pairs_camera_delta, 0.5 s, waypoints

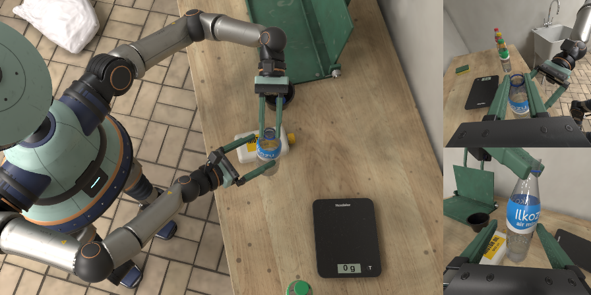R 102 9 1426, 82 -41 39, 55 75 -37, 80. L 118 -35 1338, -4 100 -2, -99 -4 10, 28. Camera 2407, -7 -39 -92

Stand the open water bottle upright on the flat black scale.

R: position x=-31 y=+37 z=-19 rotation rx=+0.0 ry=-0.1 rz=-0.1 | L: position x=+99 y=+53 z=-33 rotation rx=-1.8 ry=-5.2 rz=-12.4 grip=-5
